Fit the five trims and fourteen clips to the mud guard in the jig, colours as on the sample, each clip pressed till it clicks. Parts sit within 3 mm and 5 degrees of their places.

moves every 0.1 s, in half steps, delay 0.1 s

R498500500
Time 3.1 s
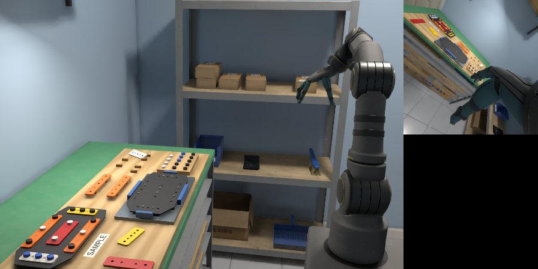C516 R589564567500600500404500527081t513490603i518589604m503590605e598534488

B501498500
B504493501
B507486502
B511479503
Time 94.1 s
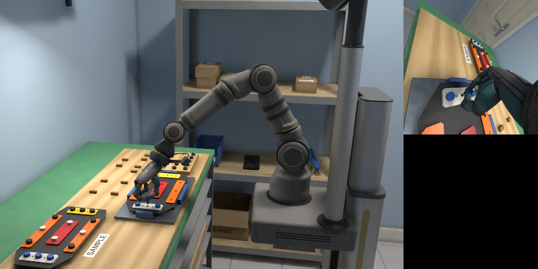C516 R460632526500600500419500441005t515526590i515550591m506538553e544546566

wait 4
R498502502
R498506502
R498510502
R500512502
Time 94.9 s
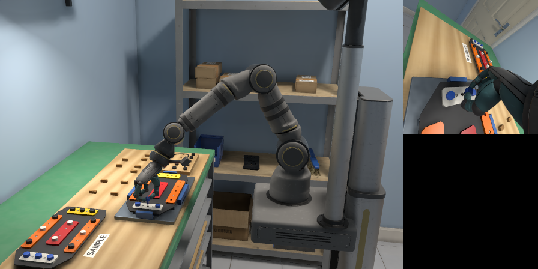C516 R460632527500600500419500441005t515526590i515550591m506538553e544547566

R500514502
R500514502
R500514502
R500512502
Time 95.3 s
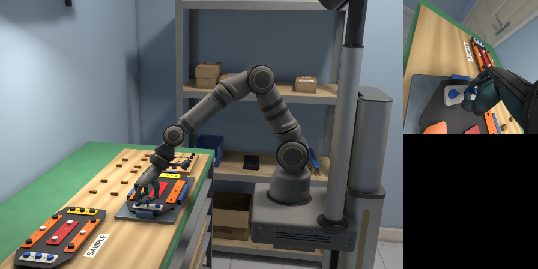C516 R460635527500600500419500441005t515526590i515550591m506538553e542547566

R500508502
hold
hold
R500500500
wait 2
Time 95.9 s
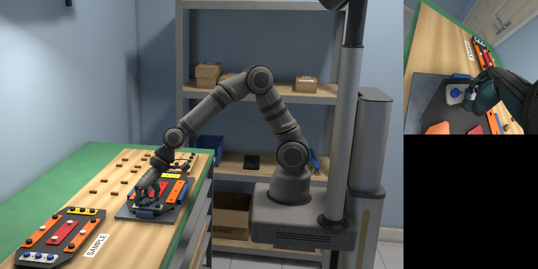C516 R460637527500600500419500441005t515526590i515550591m506538553e541548567

Rt500504499i501495498
Rt500501500i500499500
Rt500499500i500501500
Rt500498500i500502500
Rt500497500i500502500
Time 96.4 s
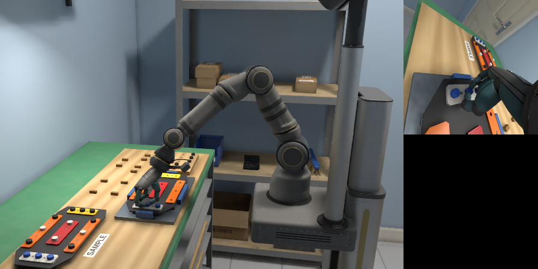C516 R460637527500600500419500441006t515526590i515551592m506538553e541548566

Ri500502500
Rt500499500i500503500m500499502
Rt500501500m500499505
R500496502t500501500
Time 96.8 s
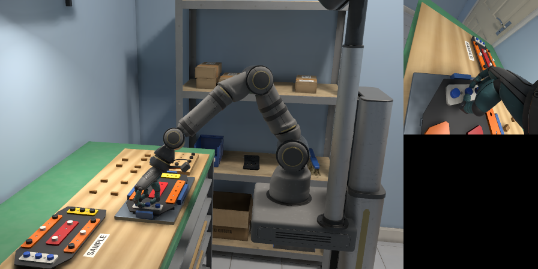C516 R460637527500600500419500441010t515523590i515553592m506538553e541548566

R500488502m500500505
R500482500t500504500i500495500m500500506
R498484500t500505500
R498490500i500495500
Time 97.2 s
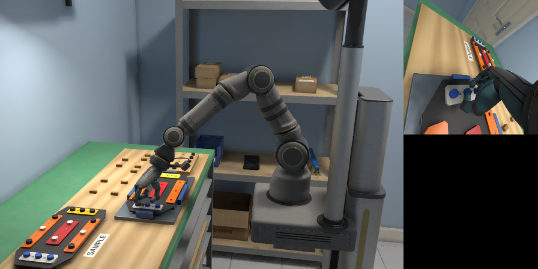C516 R460635527500600500419500441008t515525590i515554592m506537560e542547566

R500498502i501495500
Ri501495500
R500504502i501495500
R500506502t500503500i500495499
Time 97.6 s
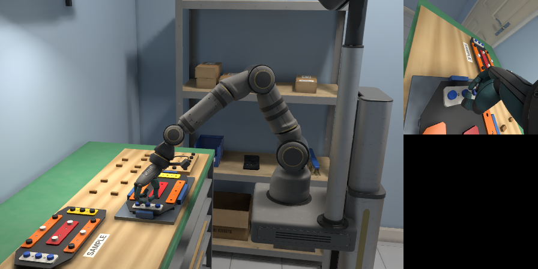C516 R460634526500600500419500441000t515529590i516547592m506537563e543547566

R500510502t500504500
R500512502t500504500
R500516502t500504500i500499500
R500520502
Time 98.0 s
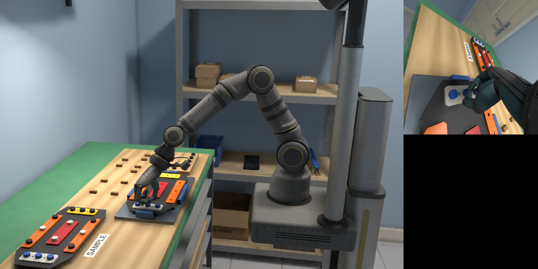C516 R460635527500600500419500441000t515532590i516542591m506537563e542547566

R500524500t500503501
R500526500
hold
hold
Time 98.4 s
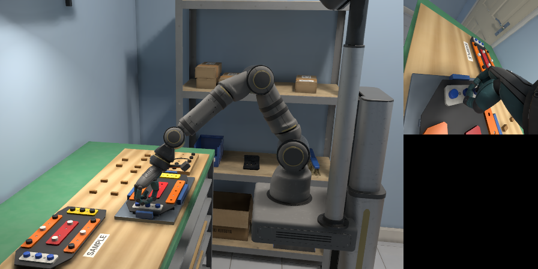C516 R459636527499600500419499442000t514534589i516543590m506537563e541548567

R502504500t500497501i499506502
R502486504t500490502i498513502
R507476520t501486502i498516502
R511474542i498513501
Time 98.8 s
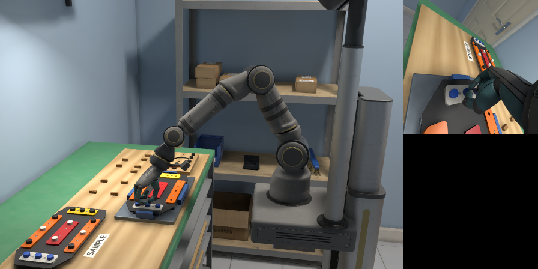C516 R460635527500600500419500441002t514529590i515551591m506537563e542547566

R520478569t500497500i500503500
R525484593i500498500
R529488607
R532492613i500498500
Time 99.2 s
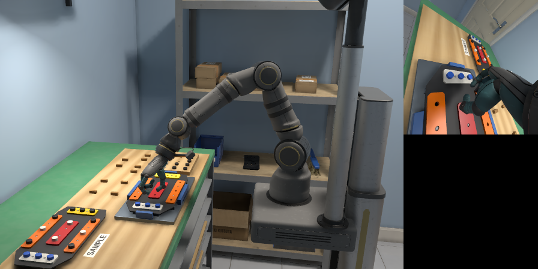C516 R463631540500600500419500442011t515523591i514557592m506537563e548545570

R532494615t500501500
R534496615
R534498617
R532500615
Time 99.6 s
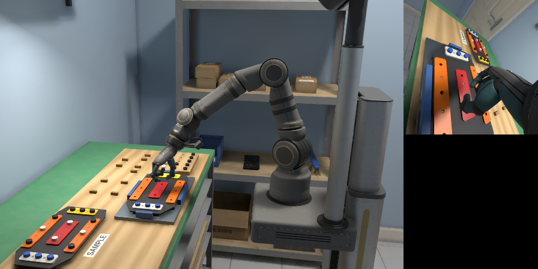C516 R470630561500600500419500441010t515524591i514555592m506537563e555543573

R532502615
R532506615
R534508615
R534510615
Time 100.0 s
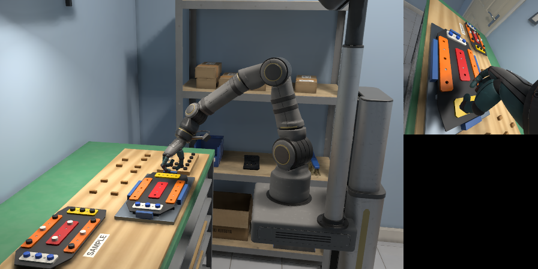C516 R476630582500600499419500441010t515524591i514555592m506537563e558542576

R532512613
R529514607
R525518589
R520520569
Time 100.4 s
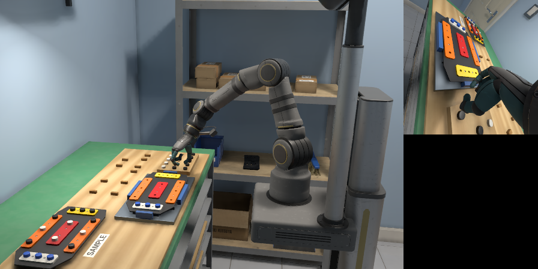C516 R482633602500600500419500441010t515524591i514555592m506537563e557544583

R511520542
R505516520
R500510504
hold
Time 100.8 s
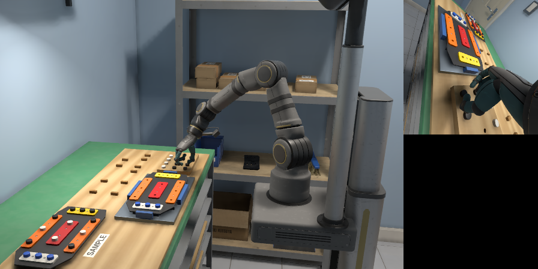C516 R484636609500600500419500441010t515524591i514555592m506537563e556546588

hold
hold
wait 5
R498514498
R498526498
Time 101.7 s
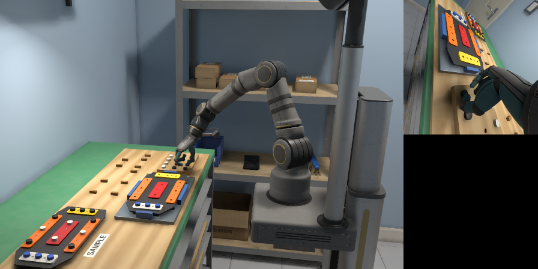C516 R484636609500600500419500441010t515524591i514555592m506537563e556546588

R498526498
R500516500t500502500i500497500
R500508500t500504500i501495500
Ri501495500
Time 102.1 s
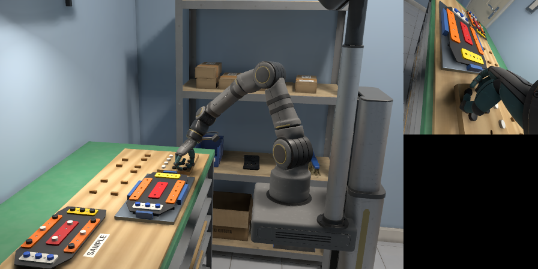C516 R484640608500600500419500441009t515524591i514555592m506537563e555548590

Rt500503500i501495500
Rt500498499i500499499
Rt500501498i500497498m500500499
R500502502t501505497i501494497m500500497
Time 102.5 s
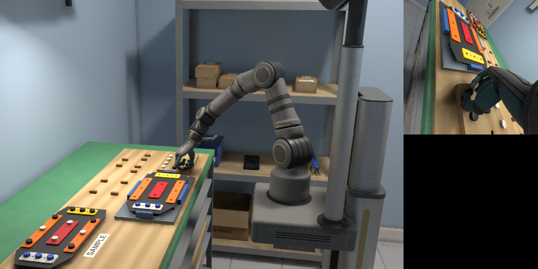C516 R484641608500600500419500441006t515526591i515551592m506537563e555548590

Rt501505498i501496498
Rt500503499i500497499m500500497
Rm500500497
R500482500
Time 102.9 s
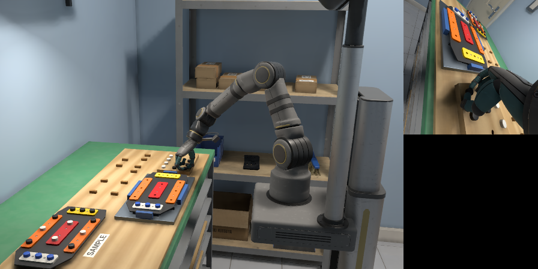C516 R484641608500600500419500441005t515526590i515550591m506537560e555548590

R500450500m500500497
R487436478
R468446441
R449466408
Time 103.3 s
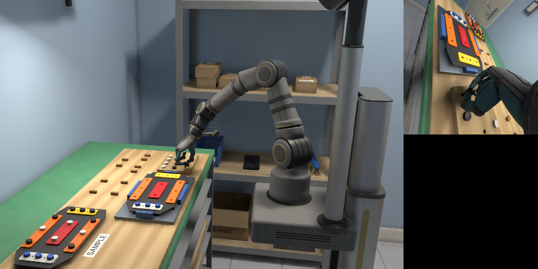C516 R483634608500600500419500441005t515526590i515550591m506537556e557546587

R440480390
R438488386
R438492386
R438494388
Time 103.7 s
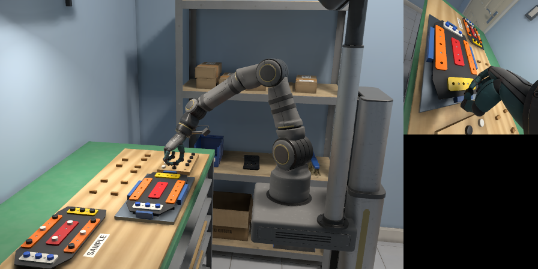C516 R473629589501600500419500441005t515526590i515550591m506537556e555544581

R438496388
R438498388
R438500386t500503499i501496498m500500499
R440502388t500504499m500501498
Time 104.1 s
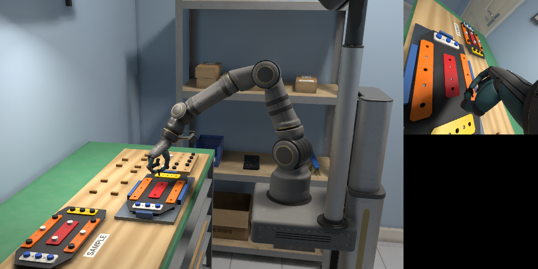C516 R462629569501600500419501441005t515526590i515550591m506537556e550545578

R443502392t500505498i501495497
R447506404t501506498i501494497m500501498
R457508421t501507497i501493497
R470510447
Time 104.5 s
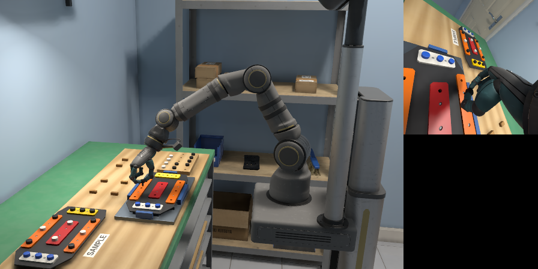C516 R451629549501600500419501441005t515526590i515550591m506538554e541549574

R485512472t500504498i501495498
R494512492
hold
Rt500503499i500497498
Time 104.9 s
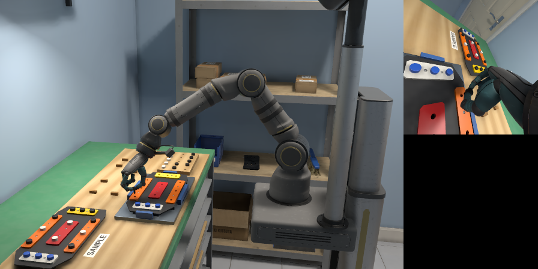C516 R447631542500600500419500441006t515526590i515550592m506538553e537551572

Rm500499501
hold
hold
hold
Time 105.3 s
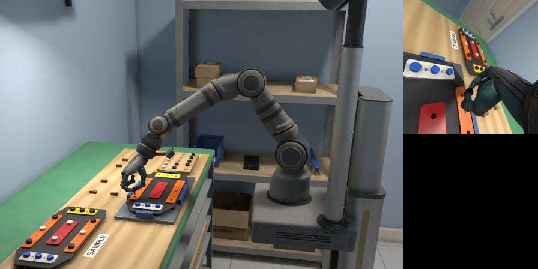C516 R447632542500600500419500441005t515526590i515550591m506537554e536551572

hold
R502498502
hold
hold
R500500502
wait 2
R498502502
R498506502
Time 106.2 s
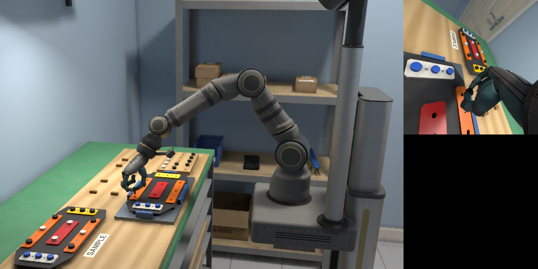C516 R448632542500600500419500441005t515526590i515550591m506537554e537551572

R498510502
R500512500
R500512500
R500512500
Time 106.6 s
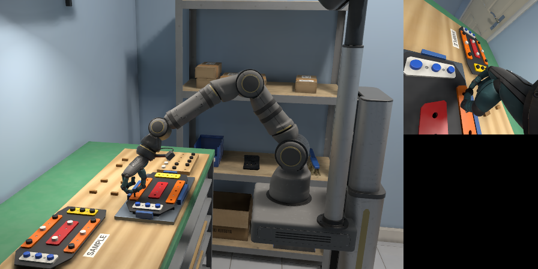C516 R447634542500600500419500441005t515526590i515550591m506537554e536552572

R500512502
R502512502
R502510502
R500506500
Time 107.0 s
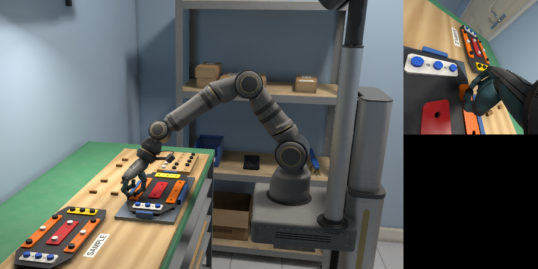C516 R448636542500600500419500441005t515526590i515550591m506537554e535552572

hold
hold
R500500502
hold
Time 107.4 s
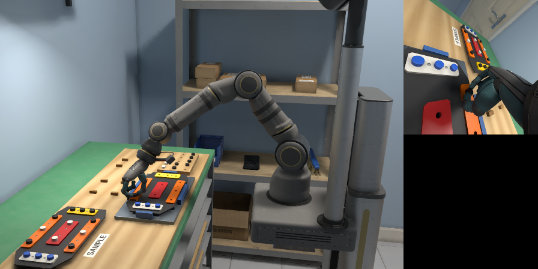C516 R447637542500600500419500441005t515526590i515550591m506537554e535553573

Rt500502499i501498499m500500501
Rt500501500i500499500m500500501
Rt500499500i500501500m500500499
Rt500498500i500502500m500500499
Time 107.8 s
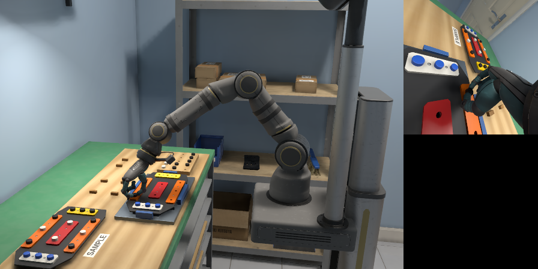C516 R448637542500600500419500441006t515525590i515550591m506537555e535553573

Rt500497500i500502500
Ri500502500
R500496502t500499500i500503500m500500502
R500488502t499501500i499503500m500500505
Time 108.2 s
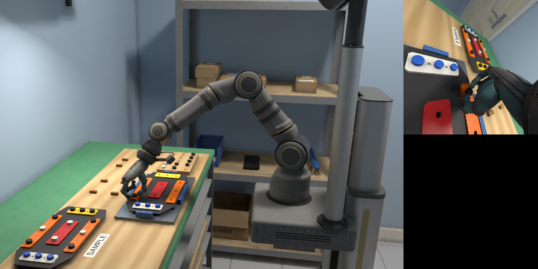C516 R447637542500600500419500441010t515522590i515553591m506537554e535553573

R500480502t500504500i500496500m499499508
R500484502t500505500
R498490502t500505500
R498498502i501495500
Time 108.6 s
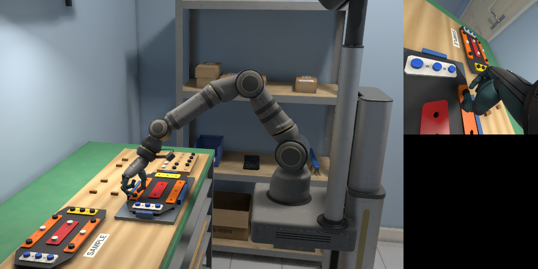C516 R448634542500600500419500441004t515526590i515550592m505536561e536552572

Ri501495500
R500502502t500502500i500495500
R500504502t500503500i500495500
R500508500t500504500
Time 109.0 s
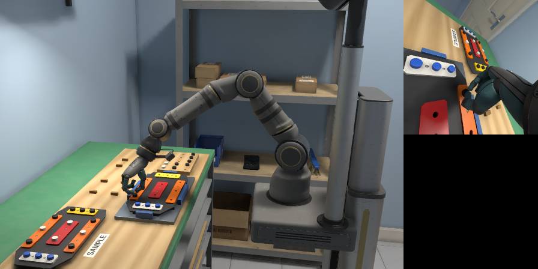C516 R447634542500600500419500441000t515529591i516545592m505536562e536552572

R500514500t500504500
R500516500t500504500
R502522502t500504500
R502526502
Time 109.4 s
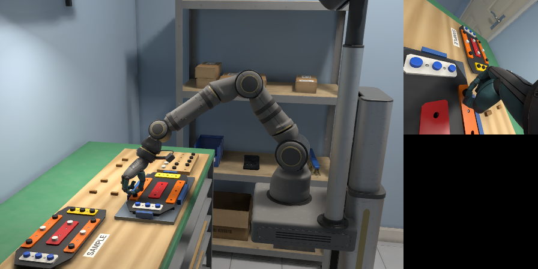C516 R447635542500600500419500442000t514533590i516542591m505536562e535552572

R502528502t501503501
Rt501500500i500498500
Rt501503498i501496498m500500498
Rt501505497i501493497m500500497
